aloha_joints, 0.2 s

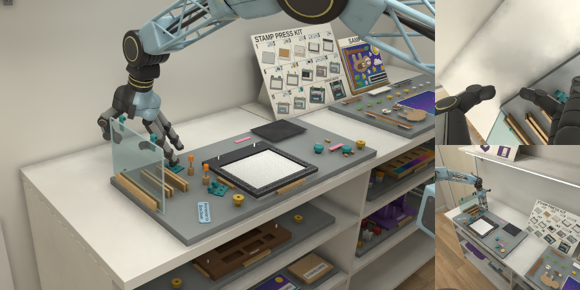R joints -55 62 -33 65 37 45 136, 796 571 922, 25 13 -96, -43 -87 -23, 44, tips 0 -34 158, 30 124 157, 0 33 160, -30 122 159. Torso joints 539. Base. Camera -283 802 1439, 83 -37 -43, -39 -92 3
[-0.966, 1.090, -0.583, 1.141, 0.640, 0.791, 2.374, 0.29, 0.000, -0.034, 0.158, 0.030, 0.124, 0.157, 0.000, 0.033, 0.160, -0.030, 0.122, 0.159, 0.539, 0.000, 0.000, 0.000]

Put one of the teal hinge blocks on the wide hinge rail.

[-0.965, 1.104, -0.578, 1.138, 0.643, 0.779, 2.376, 0.29, 0.000, -0.034, 0.158, 0.030, 0.124, 0.158, 0.000, 0.032, 0.160, -0.030, 0.125, 0.156, 0.539, 0.000, 0.000, 0.000]
